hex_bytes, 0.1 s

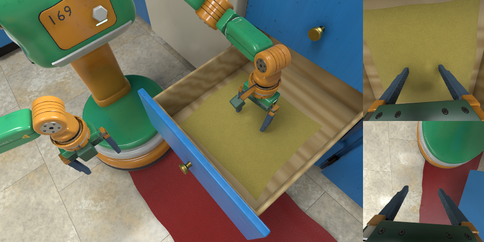R -260 540 201, 0 100 1, 79 0 61, 80. L 151 577 328, -1 100 -1, -65 0 76, 80. Camera 931, -8 87 49, 100 9 0

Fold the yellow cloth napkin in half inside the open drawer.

8008008008008008000007FD8008058077F9802000
